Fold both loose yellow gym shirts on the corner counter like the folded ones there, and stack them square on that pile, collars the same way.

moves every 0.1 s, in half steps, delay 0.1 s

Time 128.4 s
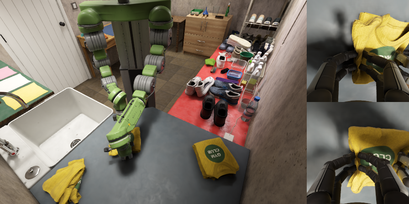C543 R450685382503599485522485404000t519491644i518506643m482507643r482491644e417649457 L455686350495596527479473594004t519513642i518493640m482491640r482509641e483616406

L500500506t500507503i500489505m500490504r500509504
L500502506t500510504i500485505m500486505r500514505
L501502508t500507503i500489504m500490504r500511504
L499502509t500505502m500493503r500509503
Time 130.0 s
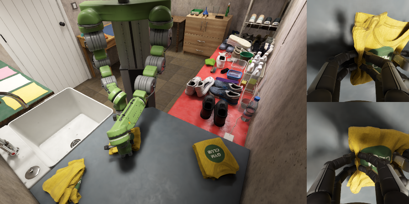C543 R450685382503599485522485404000t519491644i518506643m482507643r482491644e417649457 L455687353494596527478473594001t519511644i518494642m482492643r482510643e483619409

L501512513
Lm500529482
Lt500479488i500528483m500530482
hold
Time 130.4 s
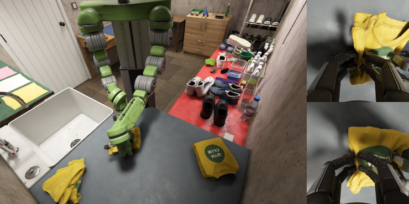C543 R450685382503599485522485404000t519491644i518506643m482507643r482491644e417649457 L455687354494596526478473594001t519511644i518494642m482492643r482509643e483619410

hold
hold
hold
hold
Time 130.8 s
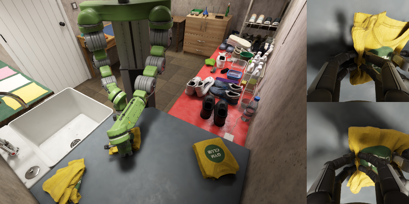C543 R450685382503599485522485404000t519491644i518506643m482507643r482491644e417649457 L455687354494596526478473594001t519511644i518494642m482492643r482509643e483619410

hold
hold
hold
hold
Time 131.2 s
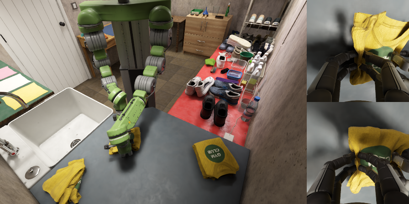C543 R450685382503599485522485404000t519491644i518506643m482507643r482491644e417649457 L455687354494596527478473594001t519511644i518494642m482492643r482509643e483619410

hold
hold
hold
L503510507
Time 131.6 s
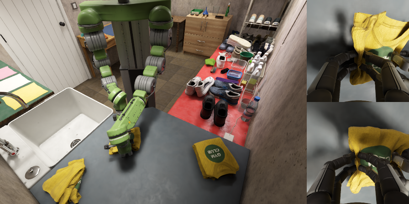C543 R450685382503599485522485404000t519491644i518506643m482507643r482491644e417649457 L455687354494596527478473594001t519511644i518494642m482492643r482509643e483619410

R503492501 L503502507
R503484501 L505492507500500500500
R504478500 L504482505497500499500r500469481
R505474502 L505472502
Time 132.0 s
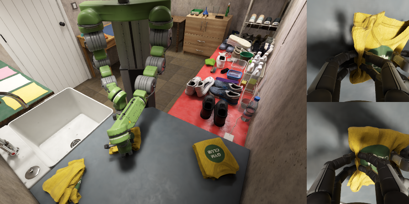C543 R451682382504599486522485404000t519491644i518506643m482507643r482491644e417648456 L455685354495596526478473594001t519511644i518494642m482493643r482510644e483619411

R505470502 L505466502496500500500t499478488e504496505
R505470502 L507462502e503498503
R505472502e502490495 L507464502497500499500e503490501
R504472500e506494489 L504466500497500499500t500478488e501492497
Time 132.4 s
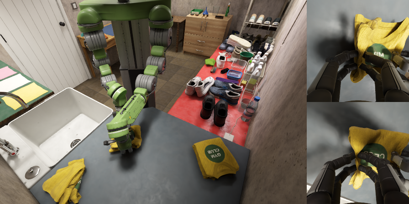C543 R452677382504599485522485404000t519491644i518506643m482507643r482491644e418645455 L456678354495597524478476595001t518511644i518494642m482493643r482510644e484619412

R504476500e505498490 L504472500e502486499
R503480501 L503476501498500501500
R503488501 L503484501i500528483r500468480
hold
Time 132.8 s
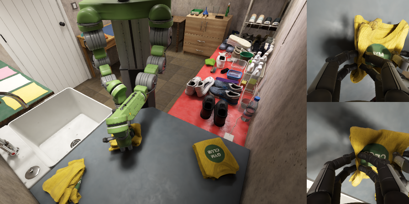C543 R452672382504599486522485404000t519491644i518506643m482507643r482491644e419644453 L457673353495597522478477595001t519511644i518494642m482493643r482510644e484616413

hold
Lm500530481
hold
hold
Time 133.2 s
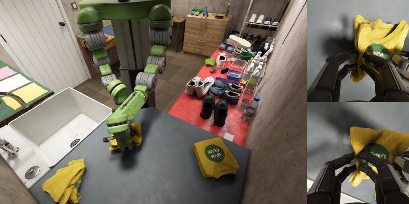C543 R452672382504599485522485404000t519491644i518506643m482507643r482491644e419644453 L457673353495597522478477595001t519511644i518494642m482493643r482510644e484616413

R499498503
hold
hold
hold
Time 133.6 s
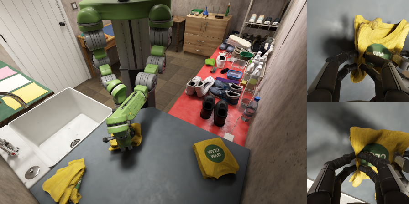C543 R452672382504599485522485404000t519491644i518506643m482507643r482491644e419644453 L457673353495597522478477595001t519511644i518494642m482493643r482510644e484616413

hold
hold
hold
hold
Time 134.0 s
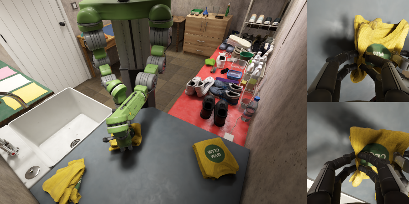C543 R452672382503599485522485404000t519491644i518506643m482507643r482491644e419644453 L457673353495597522478477595001t519511644i518494642m482493643r482510644e484616413

hold
hold
hold
hold
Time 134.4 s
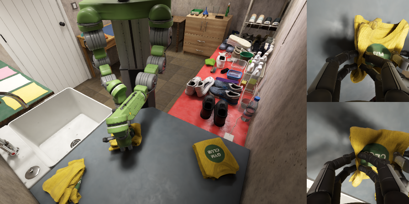C543 R452672382504599485522485404000t519491644i518506643m482507643r482491644e419644453 L457673353495597522478477595001t519511644i518494642m482493643r482510644e484616413

hold
hold
B500500501
B501501509
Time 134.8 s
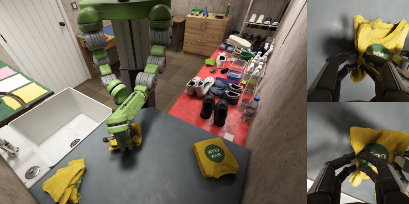C543 R452672382504599485522485404000t519491644i518506643m482507643r482491644e419644453 L457673353495597522478477595001t519511644i518494642m482493643r482510644e484616413

B504501523
B506502539
B508503552
B510504561
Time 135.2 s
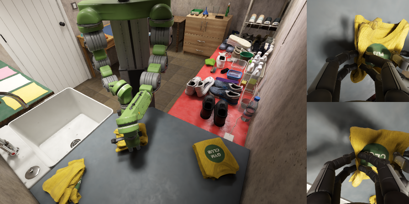C543 R462672380505599486530485406000t519491644i518506643m482507643r482491644e423644450 L469673352494597522470477593001t519511644i518494642m482493643r482510644e490616413

B511505568
L501498504 B511505571
R500498504 B511504570
B510504565
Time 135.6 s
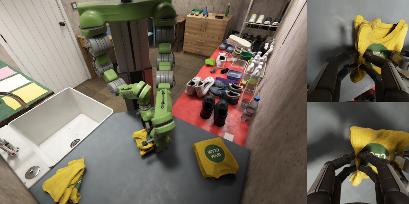C543 R492672379508599487551485415000t519491644i518506643m482507643r482491644e438644437 L506673354488597520450477583001t518511644i518494642m482493643r482509644e513616419

B509504558
B507503547
B505502533
B503501518
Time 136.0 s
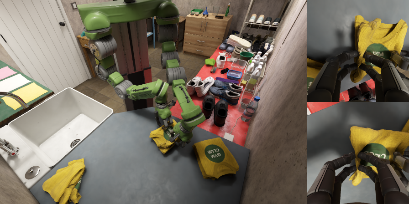C543 R509672382509599488562485423000t519491644i518506643m482507643r482491644e447644433 L526673359486597518439477576001t518511644i518494642m482493643r482509644e523616424

hold
hold
hold
hold
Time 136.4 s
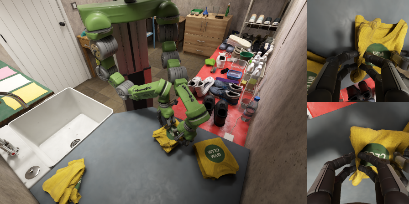C543 R511672383510599489563485424000t519491644i518506643m482507643r482491644e449644432 L528673360486597518437477575001t518511644i518494642m482493643r482509644e526616425

hold
hold
hold
hold
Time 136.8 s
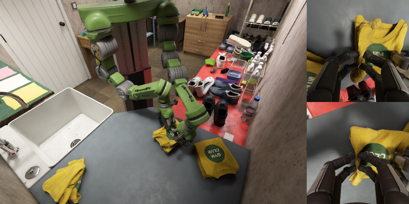C543 R511672383510599489563485424000t519491644i518506643m482507643r482491644e449644432 L529673360486597518437477575001t518511644i518494642m482493643r482509644e526616425

R499482498498496501500 L500480500495496498500
R499466492498490501500 L506462498492490497500
R503460490498488501500 L509456496495488498500
R504462488498490501500 L513460495498488501500
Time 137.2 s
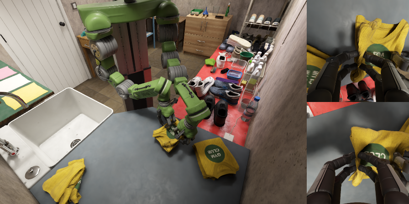C543 R512667381510599488568485428000t519491644i518506643m482507643r482491644e451640430 L530667359486598513433481572001t518511644i518494642m482493643r482509644e526613426

R507466484499488503500 L515464494499488503500
R507470484499488503500 L517468493499488503500
R509474484496486501500 L519476493498488501500
R509480484496486501500 L521482494496486501500
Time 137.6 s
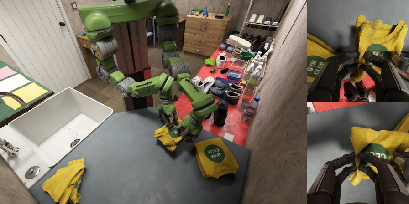C543 R513660377510599488574485435000t519491644i518506643m482507643r482491644e454634427 L534660356484598511427481566001t518511644i518494642m482493643r482509644e529608425

R512486480496484501500 L521488494496484501500
R515492479496482501500 L525490492496482501500
R520494475496480501500 L534492493497480503500
R523494472496478501500 L539494491497478503500
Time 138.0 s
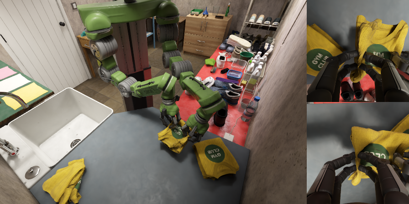C543 R516658373510599487581485444000t519491644i518506643m482507643r482491644e456633425 L539658355482598507420481557001t518511644i518494642m482493643r482509644e531607425

R530494471496476501500 L546494491496476501500
R533494470494474502500e518492485 L548494492494474502500e527504498
R534494467494474502500 L549494494494472502500e528506500
R536494467494474502500 L549494494494472500500
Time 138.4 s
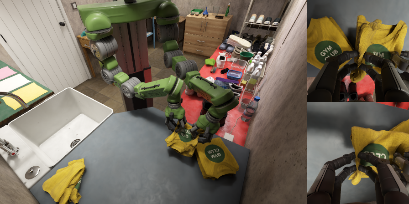C543 R523658366510598486591485460000t519491644i518506643m482507643r482491644e462630420 L549658352479598500412480542001t518511644i518494642m482493643r482509644e537606425

R539494468494472500500e525466477 L550492491494474500500e515502501
R539494468494472500500 L548496492494474502500e527498498
R537496468494476500500 L545496493494474502500
R535500469496478500500 L543498494496476500500
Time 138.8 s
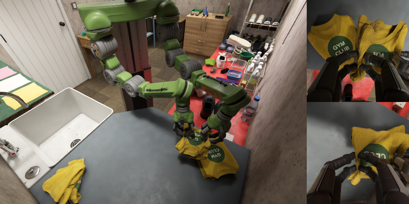C543 R532657358511598485597486480000t519491644i518506643m482507643r482491644e468623415 L560657350478597492405481524001t518511644i518494642m482493643r482509644e543606425

R534496472495480498500 L540496493496480500500
R531496475495480498500 L534498493496482500500
R527500477496482500500 L528498495496482500500
R524500478496486500500 L526500496496484500500
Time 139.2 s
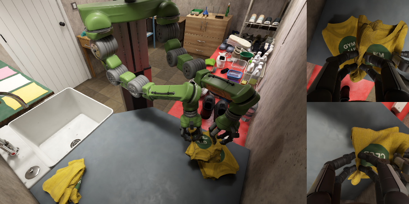C543 R540657352514598484599485495000t519491644i518506643m482507643r482491644e474620410 L569657347480597486402481510001t518511644i518494642m482493643r482509644e547606425

R522500481495486498500 L524500495496486500500
R522502481497486497500 L524502495497488499500t501477488
R521506481497488499500 L522504496497488499500
R521506481497488499500 L521504494497488499500
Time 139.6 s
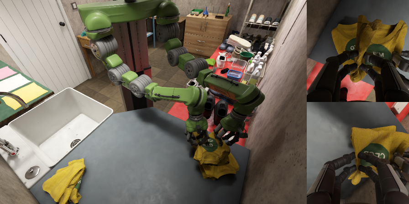C543 R546658347516597483599485506000t519491644i518506643m482507643r482491644e477617406 L575658346481597482402481501001t518511645i518494643m482493643r482509644e550605426

R519508484497488499500 L519508495497488499500t501477487i500529482m500531481
R519508484497490499500 L518508495497488499500
R518508486497490499500 L518510495497490499500r500468480
R516508487497492499500 L516510496497490499500
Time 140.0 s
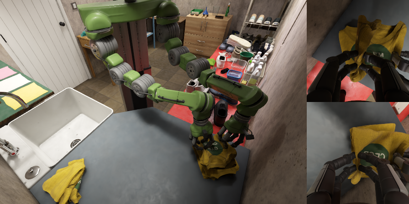C543 R551660343517597483598485514000t519491644i518506643m482507643r482491644e481614403 L579660344483596479402481493001t518511645i518494643m482493644r482509644e552605425

R515512488497492499500 L516510496497492499500m500531480
R511510489497494499500 L512510498497494499500
R504506494497496499500 L506504500497496499500
R500500500
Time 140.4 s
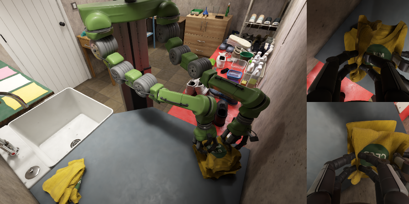C543 R554662340518597483597485519000t519491644i518506643m482507643r482491644e484612401 L583663342485596477402482488001t518511645i518494643m482493644r482509644e554604425

hold
hold
hold
hold
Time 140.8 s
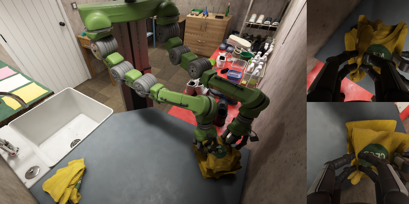C543 R554662340519597482597485520000t519491644i518506643m482507643r482491644e484612401 L583662342485596476402482488001t518511645i518494643m482493644r482509644e554605425

R496498501 L494496502
R494498500 L493496503
hold
hold
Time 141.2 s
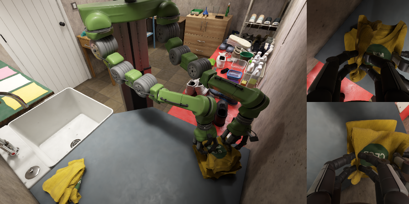C543 R554663339519597482597485520000t519491644i518506643m482507643r482491644e483612401 L583662342485596476402482488001t518511645i518494643m482493644r482509644e554605425

hold
hold
hold
hold
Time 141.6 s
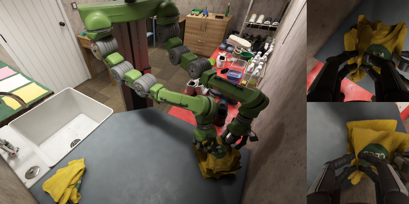C543 R554663339519597482597485520000t519491644i518506643m482507643r482491644e483612401 L583662342485596476402482488001t518511645i518494643m482493644r482509644e554605425

hold
hold
hold
hold
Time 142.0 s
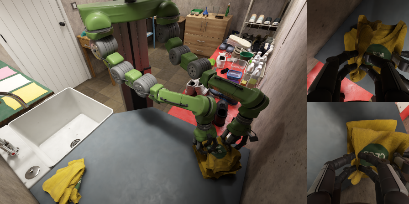C543 R554663339519597482597485520000t519491644i518506643m482507643r482491644e483612401 L583662342485596476402482488001t518511645i518494643m482493644r482509644e554605425

hold
hold
hold
hold
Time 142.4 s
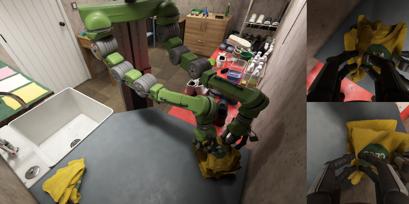C543 R554663339519597482597485520000t519491644i518506643m482507643r482491644e483612401 L583662342485596476402482488001t518511645i518494643m482493644r482509644e554605425

hold
hold
hold
hold
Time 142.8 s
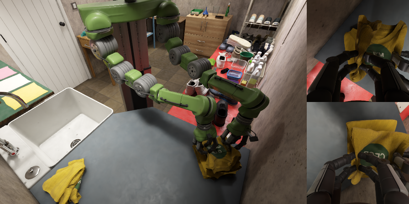C543 R554663339519597482597485520000t519491644i518506643m482507643r482491644e483612401 L583662342485596476402482488001t518511645i518494643m482493644r482509644e554605425

R500506500500498500500 L499504503501496502500
R502512499500494500500 L500512504501494502500
R501514497500494500500 L502516506500494500500
R501514497500494500500 L502516506499494498500
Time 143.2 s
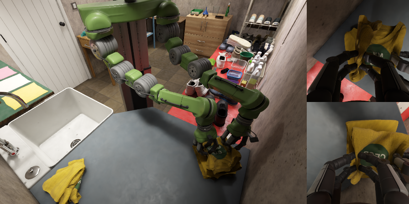C543 R555665339519597483596485522000t519491644i518506643m482507643r482491644e484612400 L584665343485596476403481485001t518511645i518494643m482493644r482509644e554606425

R499514498 L500514504
R497514499499498498500 L497514503500498500500
R497514499 L496512501500498500500
R498514501 L498512501
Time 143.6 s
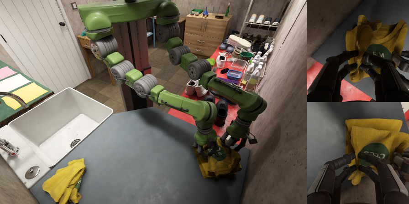C543 R556669338519597483596485524000t519491644i518506643m482507643r482491644e484612399 L584668342485596476403481483001t518511645i518494643m482493644r482509644e554607425

R497514499 L498514501
R496516501 L496514501
R496512500 L496512501
R496512500 L496512501
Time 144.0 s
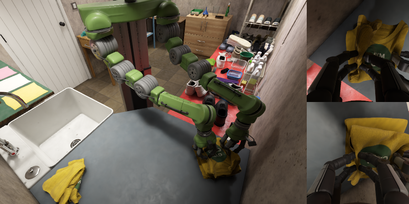C543 R556672338520597483596485524000t519491644i518506643m482507643r482491644e484613399 L584672342486596476403481483001t518511645i518494643m482493644r482509644e554607425

R496512500 L496512501
R498512501 L496512501
R498506501 L496506501
hold
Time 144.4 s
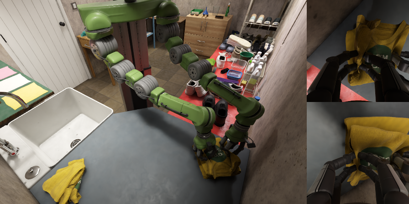C543 R556674337520597483596485524000t519491644i518506643m482507643r482491644e485613399 L584674342486596476403481483001t518511645i518494643m482493644r482509644e555607424

hold
hold
hold
hold
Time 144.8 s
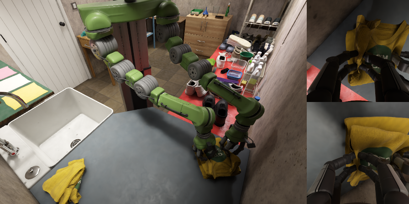C543 R556674337520597483596485524000t519491644i518506643m482507643r482491644e484613399 L584674341486596476403481483001t518511645i518494643m482493644r482509644e555607424

hold
hold
hold
hold
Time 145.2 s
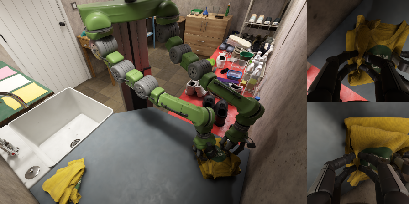C543 R556674337520597483596485524000t519491644i518506643m482507643r482491644e484613399 L584674341486596476403481483001t518511645i518494643m482493644r482509644e555607424

hold
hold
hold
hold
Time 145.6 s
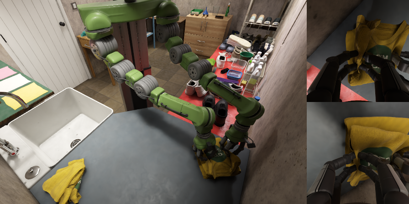C543 R556674337520597483596485524000t519491644i518506643m482507643r482491644e484613399 L584674341486596476403481483001t518511645i518494643m482493644r482509644e555607424

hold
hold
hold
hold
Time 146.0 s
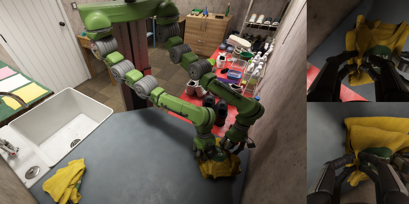C543 R556674337520597483596485524000t519491644i518506643m482507643r482491644e484613399 L584674341486596476403481483001t518511645i518494643m482493644r482509644e555607424

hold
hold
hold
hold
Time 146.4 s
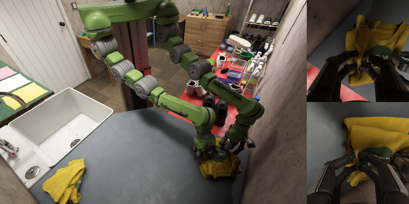C543 R556674337520597483596485524000t519491644i518506643m482507643r482491644e484613399 L584674341486596476403481483001t518511645i518494643m482493644r482509644e555607424

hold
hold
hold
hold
